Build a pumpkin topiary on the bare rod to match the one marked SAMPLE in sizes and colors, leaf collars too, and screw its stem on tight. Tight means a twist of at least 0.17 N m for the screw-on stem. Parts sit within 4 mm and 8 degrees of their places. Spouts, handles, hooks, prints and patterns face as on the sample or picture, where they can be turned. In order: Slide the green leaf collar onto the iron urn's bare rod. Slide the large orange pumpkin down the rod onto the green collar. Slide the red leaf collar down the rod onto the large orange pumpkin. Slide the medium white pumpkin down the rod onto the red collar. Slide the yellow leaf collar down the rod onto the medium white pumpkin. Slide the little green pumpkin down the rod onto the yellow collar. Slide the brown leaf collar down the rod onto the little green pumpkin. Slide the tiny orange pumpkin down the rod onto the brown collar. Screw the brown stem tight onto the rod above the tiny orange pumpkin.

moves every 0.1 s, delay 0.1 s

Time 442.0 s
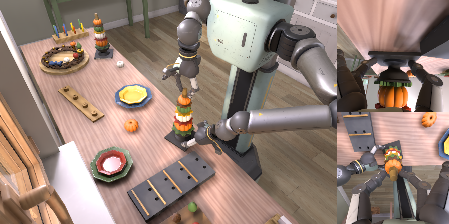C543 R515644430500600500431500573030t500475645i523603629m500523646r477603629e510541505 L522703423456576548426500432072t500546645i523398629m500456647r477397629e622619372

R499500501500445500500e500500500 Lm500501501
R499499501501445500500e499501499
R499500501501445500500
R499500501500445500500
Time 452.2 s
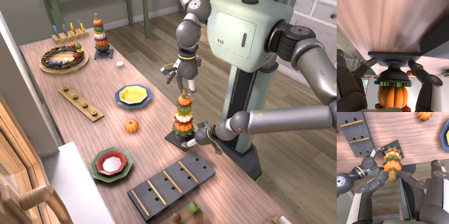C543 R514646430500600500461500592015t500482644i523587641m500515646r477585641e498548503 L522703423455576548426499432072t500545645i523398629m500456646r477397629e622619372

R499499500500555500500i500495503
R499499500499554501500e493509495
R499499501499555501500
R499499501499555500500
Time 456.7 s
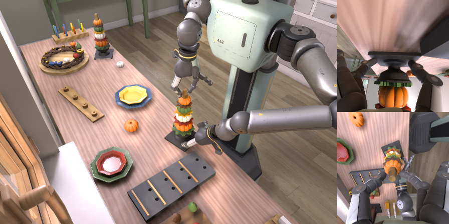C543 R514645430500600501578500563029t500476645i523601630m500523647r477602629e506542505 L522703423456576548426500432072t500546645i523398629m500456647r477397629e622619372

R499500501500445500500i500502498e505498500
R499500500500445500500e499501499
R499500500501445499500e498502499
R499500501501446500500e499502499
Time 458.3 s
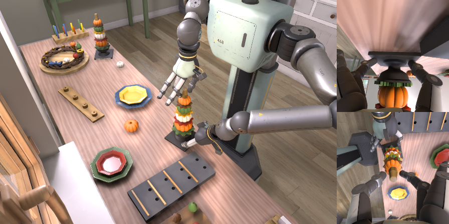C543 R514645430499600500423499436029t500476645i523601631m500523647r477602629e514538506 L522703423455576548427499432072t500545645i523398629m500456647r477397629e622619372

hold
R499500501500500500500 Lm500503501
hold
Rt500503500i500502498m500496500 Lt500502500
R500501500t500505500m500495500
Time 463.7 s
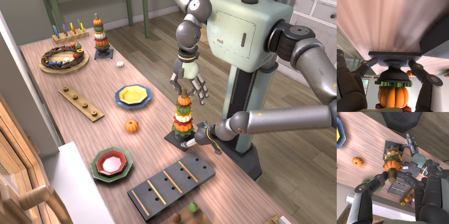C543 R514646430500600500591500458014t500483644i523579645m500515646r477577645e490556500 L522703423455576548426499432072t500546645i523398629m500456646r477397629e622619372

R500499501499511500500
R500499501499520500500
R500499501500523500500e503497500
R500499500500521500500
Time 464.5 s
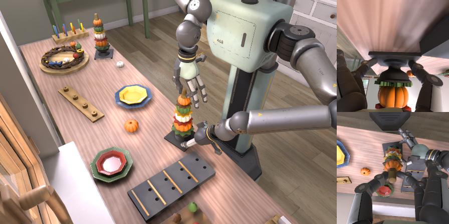C543 R514646430500600500571500430014t500483644i523579645m500515646r477577645e491555500 L522703423456576548426499433072t500546645i523398629m500456646r477397629e622619372

R500499501500502500500 Lm500500502
R500499501499511500500
R500499500499521500500
R500499501500523500500m500473487e499503498
R500499501500521500500e504496500
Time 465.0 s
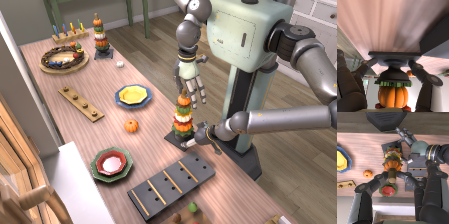C543 R514646430500600500559500419014t500482645i523579645m500515646r477577645e489557500 L522703423456576548426500433072t500546645i523398629m500456647r477397629e622619372

R501499501500514500500t500519492 Lt500499500
hold
Rt500518492m500474487
hold
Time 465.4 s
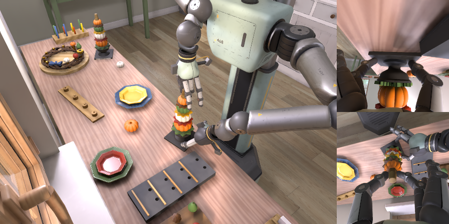C543 R514646430500600500542500409015t500482645i523579645m500515646r477577645e490555500 L522703423456576548426500433072t500546645i523398629m500456647r477397629e621619372

Rt500513495m500481492
R500499500t500505499m500493498 Lt500499501m500499501
Rt500499500m500501500 L503511502
R500498501
R500497501t500500499 L503509501
R500493501t500500499m500501499 L503505501
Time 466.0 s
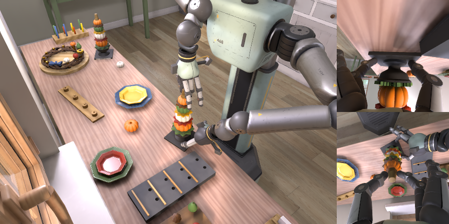C543 R514645430500600500542500409019t500480645i523579645m500517647r477577645e490555500 L522703423456576548426500432072t500546645i523398629m500456647r477397629e621619372

R500488501t500498500m500503500 L504500501
R502480504t500493500i500508496m500507500r500508496 L505493499
R507474509t500490500i500514492m500510500r500514492e508486511 L508486495
R516478520t500488500i500514492m500512500r500514492e503486515 L514480488t500498499m500504499
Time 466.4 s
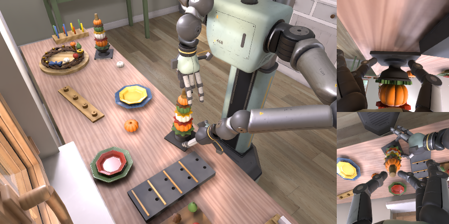C543 R514639430500600500542500409026t500477645i523583643m500520646r477581644e492553502 L523701422456577547427500432072t500545646i523398629m500455648r477397629e623618372

R524486530t500490500i500511492m500511500r500513492e501486519 L520478481t500495499i500504504m500509498r500503502
R526492532i500509493r500510494e502486520 L522479477t500501499i500499500m500500499r500500499
R523495528500500500500i500504496r500508494e500490516 L522482477t500502500r500499499
R517497521i500505496r500507494 L518487482i500499499
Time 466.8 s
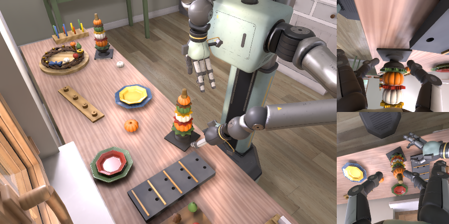C543 R525633442500600500542500409048t500467645i523595636m500532646r477597634e493546510 L532693414456577547427500432066t500543645i523398630m500460646r477399630e634614373

R511498515 L512491487i500499499
R507499510r500502498 L507494493
R504499507i500504497 L504496496i500498498
R502499504i500504496
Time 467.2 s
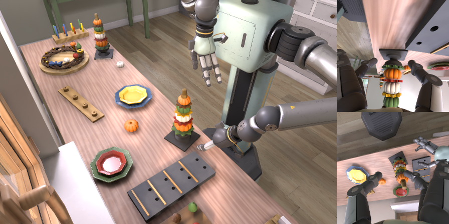C543 R529632447500600500542500409049t500466645i523598634m500533646r477597634e493545514 L537689408456577547427500432071t500545645i523399631m500456646r477397629e641612375

Ri500504496r500502498
hold
Rr500503497
R500500502
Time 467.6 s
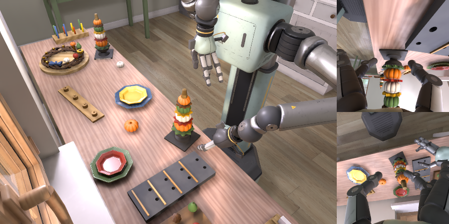C543 R530632447500600500542500409049t500466645i523602630m500533646r477595636e493545514 L537689408456577547427500432071t500545645i523399631m500456646r477397629e641612375

Rr500505496
R501500503
Ri500501500
R501500502r500504497
Rr500504496
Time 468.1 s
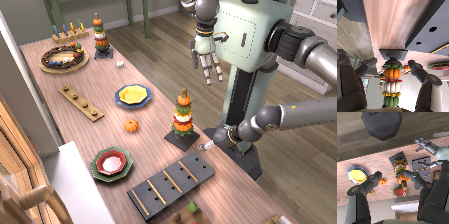C543 R530632448500600500542500409049t500466645i523602629m500533646r477599633e492545514 L537689408456577547427500432071t500545645i523399631m500456646r477397629e641612375

Rr500503497
hold
hold
hold
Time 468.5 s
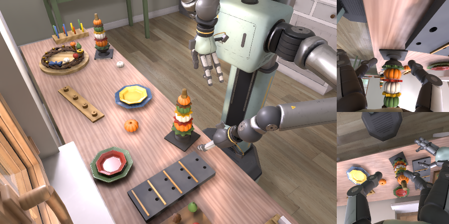C543 R530632448500600500542500409049t500466645i523603629m500533646r477602630e492545514 L537689408456577547427500432071t500545645i523399631m500456646r477397629e641612375

hold
hold
hold
hold
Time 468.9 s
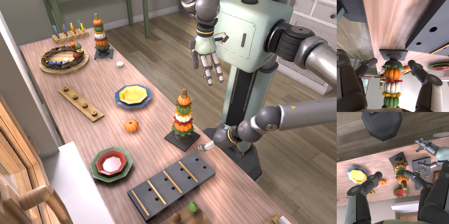C543 R530632448500600500542500409049t500466645i523603629m500533646r477602629e492545514 L537689408456577547427500432071t500545645i523399631m500456646r477397629e641612375

hold
hold
hold
hold
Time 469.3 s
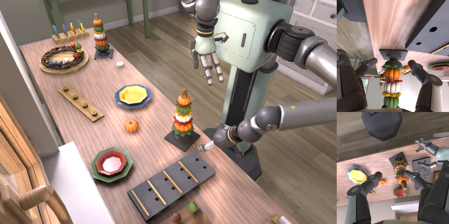C543 R530632448500600500542500409049t500466645i523603629m500533646r477602629e492545514 L537689408456577547427500432071t500545645i523399631m500456646r477397629e641612375

done
